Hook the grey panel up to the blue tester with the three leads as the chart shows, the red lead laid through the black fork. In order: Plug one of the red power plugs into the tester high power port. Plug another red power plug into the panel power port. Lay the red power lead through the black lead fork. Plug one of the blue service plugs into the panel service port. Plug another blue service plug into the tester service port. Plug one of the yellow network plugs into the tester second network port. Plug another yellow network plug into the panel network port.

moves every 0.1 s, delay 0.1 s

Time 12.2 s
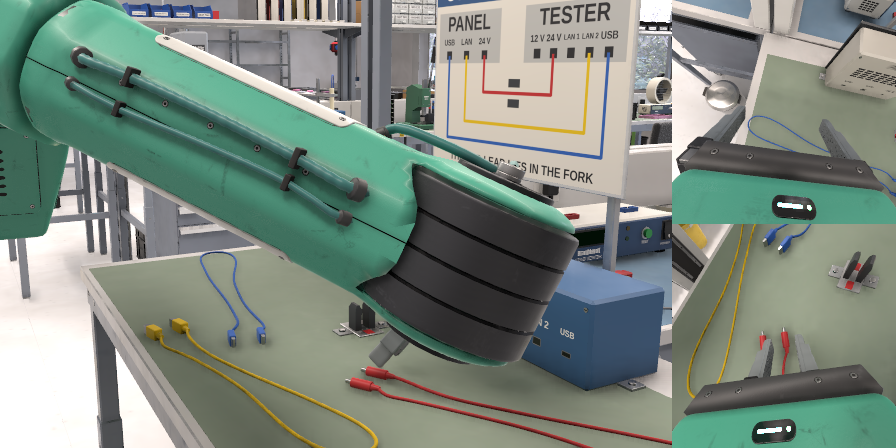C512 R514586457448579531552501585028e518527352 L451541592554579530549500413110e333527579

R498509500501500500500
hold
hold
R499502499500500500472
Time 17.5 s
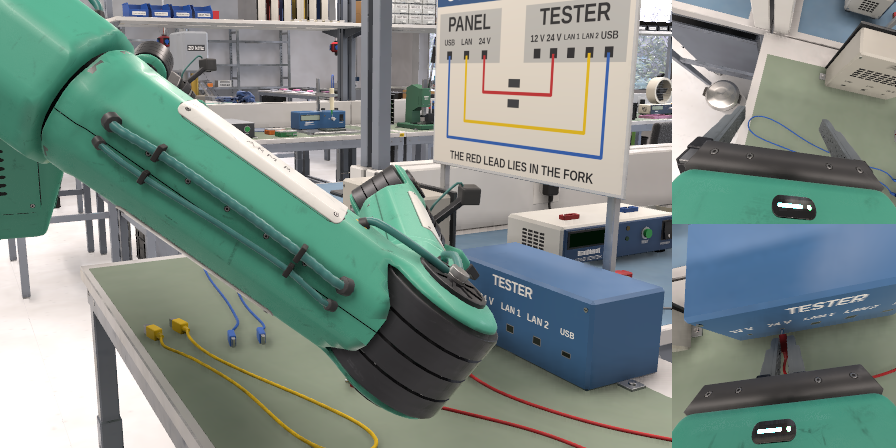C512 R548582485556579527544499410011e514546378 L451541592554579530549500413110e333527579

R506499502
R507499503
R509500504501500499500
R509500504
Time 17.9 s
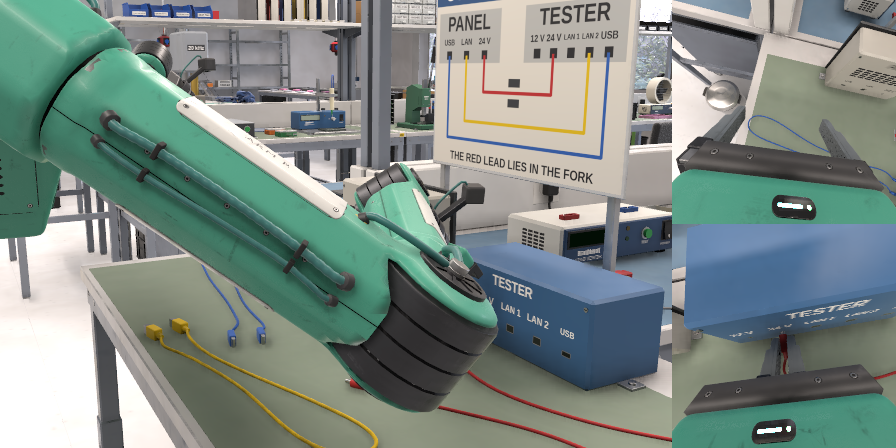C512 R549582485555579526544499410010e514545379 L450541592554579530549500413110e333527579

R509500503
R505500501
R501499500
R498499498
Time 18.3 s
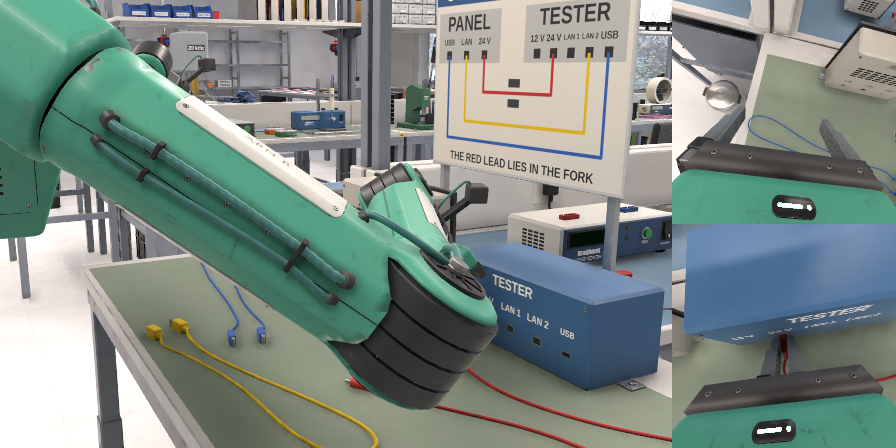C512 R550582486555579527544499410010e514545379 L451541592554579530549500413110e333527579

R497499498
hold
hold
R498499498500500500518
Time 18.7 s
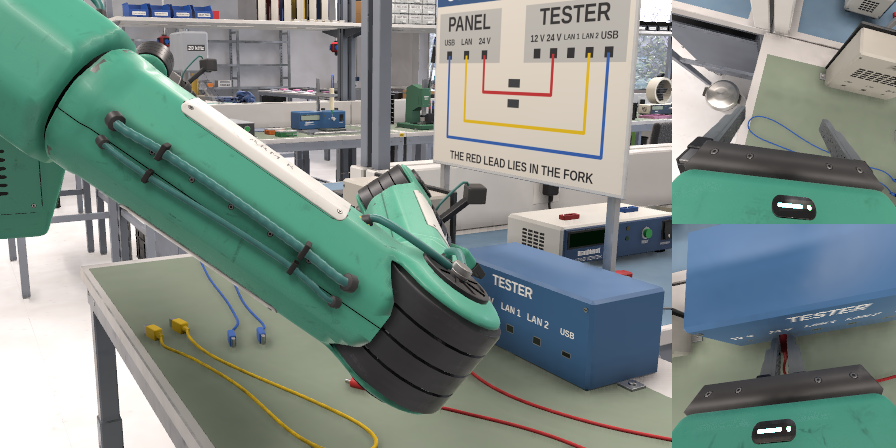C512 R550582486556578527544500410010e514545378 L451541592554579530549500413110e333527579

hold
hold
R499499499
R496494497
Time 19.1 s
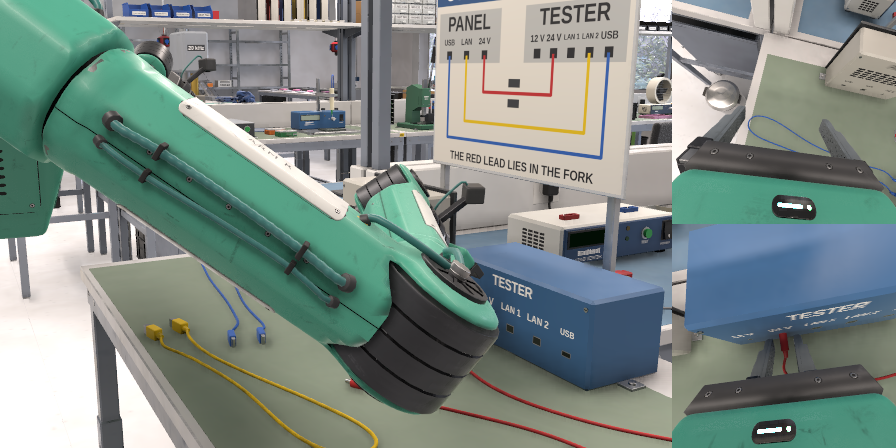C512 R549582485556578527544499410028e514545378 L450541592554579530549500413110e333527579

R490485494
R483477489501497500500
R478472485501493500500
R480475484500488500500
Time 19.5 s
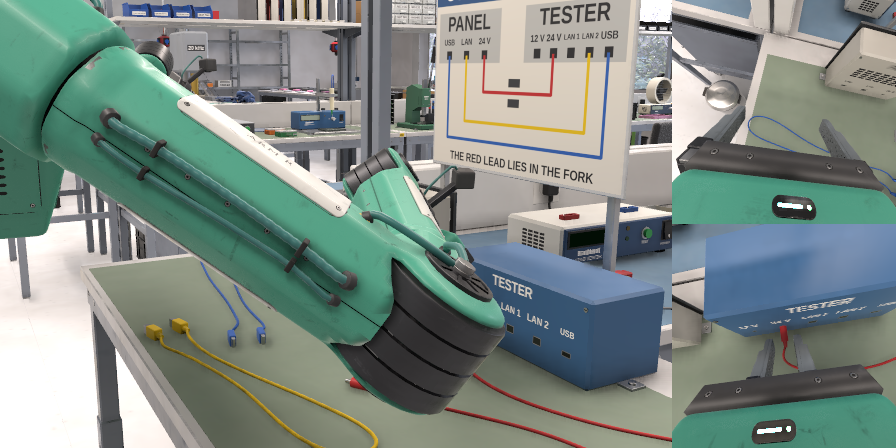C512 R543573482555578530548500412028e515543373 L451541592554579530549500413110e333527579

R487485487500484500500
R492492489500481501500
R493495489500480501500
R492495488500481500500
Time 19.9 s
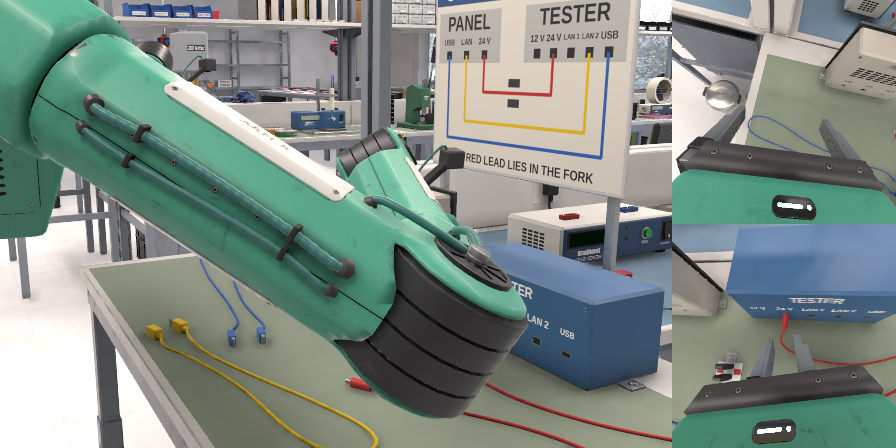C512 R538569477545579543569500428028e515538362 L451541592554579530549500413110e333527579

R491496488500481500500e501483473
R492496488500481500500
R493496488500481500500
R492496488500480501500
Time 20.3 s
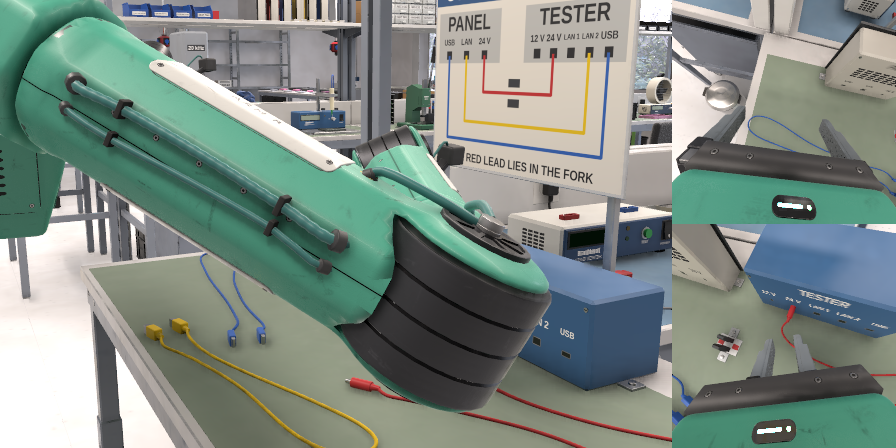C512 R535567473531579553587500450028e515531351 L451541592554579530549500413110e333527579

R492497488500480501500
R492497487501481500500
R491498487501481500500
R491499488500481500500
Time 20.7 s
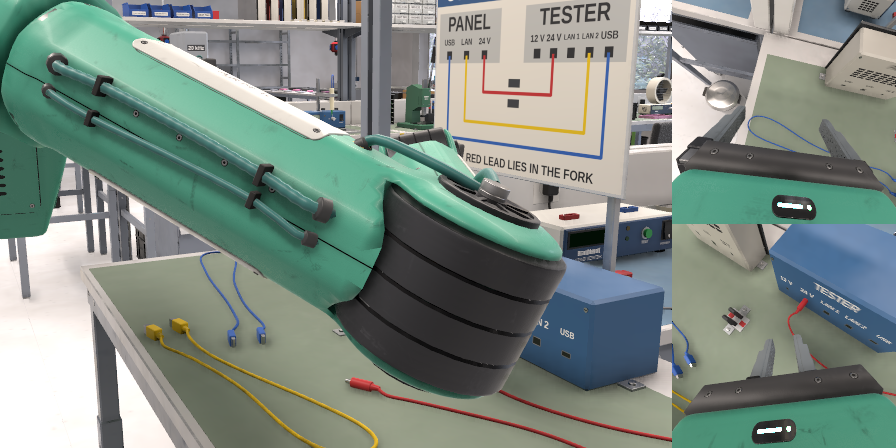C512 R532566468515578560597500476028e514525342 L451541592554579530549500413110e333527579

R491500488500481500500
R491501488500480500500
R491501487500480500500
R492502487500481500500
